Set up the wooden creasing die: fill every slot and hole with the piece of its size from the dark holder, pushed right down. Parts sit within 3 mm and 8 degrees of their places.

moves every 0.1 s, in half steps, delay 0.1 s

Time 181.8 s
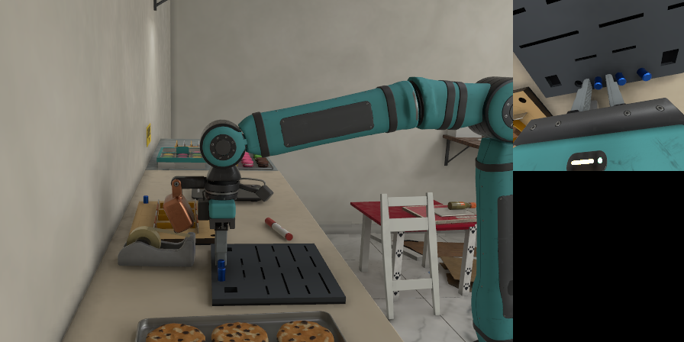C512 R484595486500600500511500401027

hold
hold
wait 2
R502486500
R502472500
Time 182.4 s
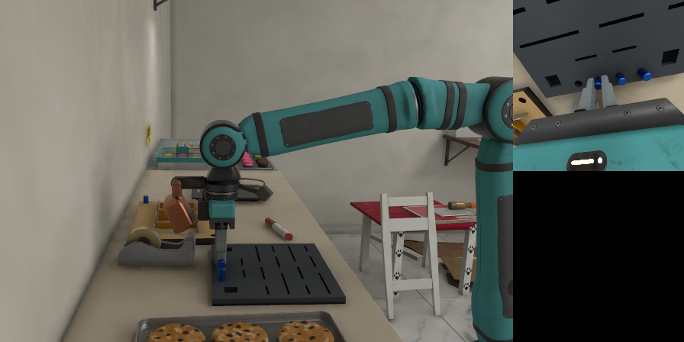C512 R484595486500600500511500401012

R501444506
R500422516
R494420552
R490436591
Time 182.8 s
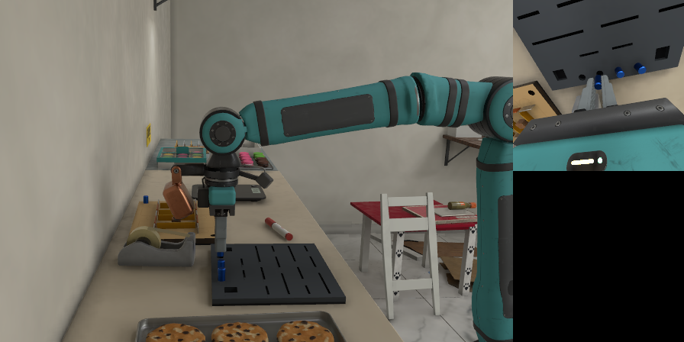C512 R484587487500600500511500401012

R485460625
R481478643
R480490649
R480494651
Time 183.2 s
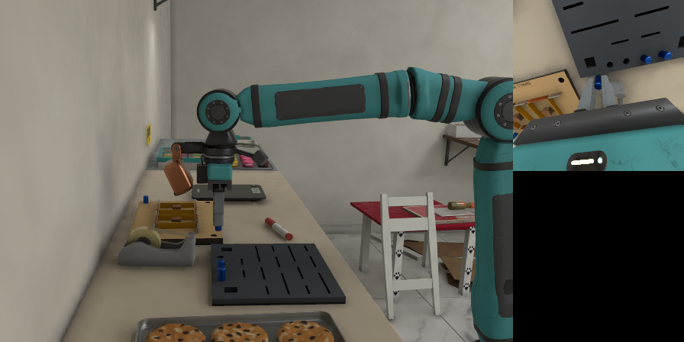C512 R481581505500600499511499401012

R482498651
R482498651
R482498651
R480498651
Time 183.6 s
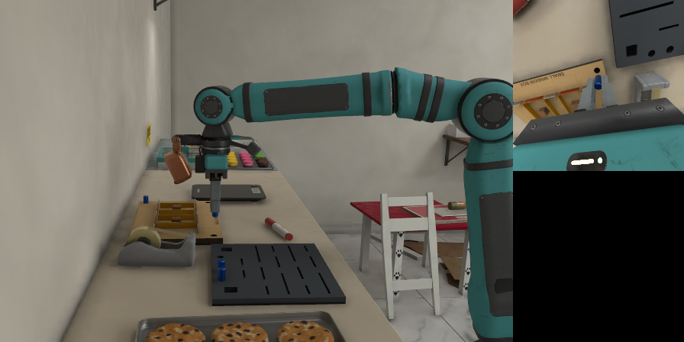C512 R478580528500600499511499401012

R480498653
R480496651
R482496651
R482498651
